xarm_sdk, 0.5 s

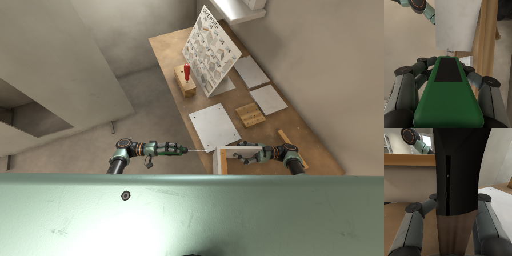R 322 -200 80, 1 100 0, 100 -1 7, 5, tips 0 -11 144, 12 13 146, -12 11 146. L 322 64 100, -3 -100 0, 0 0 -100, 35, tips 0 26 145, 12 -27 146, -12 -26 146. Base. Camera 113 0 786, 42 0 -91, 1 -100 0
right.set_servo_cartesian([321.9, -200.2, 80.2, 87.4, -85.8, -178.0])
right.set_gripper_position(36)
right.move_thumb(0.0, -10.6, 144.3)
right.move_index(11.5, 12.7, 146.3)
right.move_middle(-11.5, 11.2, 145.8)
left.set_servo_cartesian([321.7, 64.2, 100.4, -90.3, 0.0, 178.3])
left.set_gripper_position(235)
left.move_thumb(0.0, 25.7, 144.6)
left.move_index(11.5, -26.6, 145.8)
left.move_middle(-11.5, -26.0, 145.8)
base.move(0.0, 0.0, 0.0)

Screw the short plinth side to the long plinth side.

right.set_servo_cartesian([322.7, -213.0, 92.3, 178.0, -81.9, -268.8])
right.set_gripper_position(0)
right.move_thumb(0.0, 21.0, 123.1)
right.move_index(11.5, -14.9, 131.6)
right.move_middle(-11.5, -14.0, 131.8)
left.set_servo_cartesian([321.7, 64.0, 100.8, -90.4, 0.0, 178.3])
left.set_gripper_position(137)
left.move_thumb(0.0, -17.1, 119.7)
left.move_index(11.5, 6.6, 132.0)
left.move_middle(-11.5, 8.4, 130.6)
